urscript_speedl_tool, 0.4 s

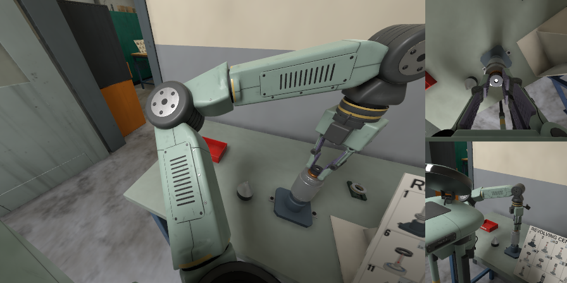R 272 274 243, 1 100 1, 52 0 -86, 24. Base. Camera 480, 0 62 78, 100 0 0

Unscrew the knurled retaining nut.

speedl(in_tool([-0.001, -0.002, 0.000, 0.00, 0.00, -2.07]), a=5)
rq_move(227)
set_base([0.000, 0.000, 0.000])
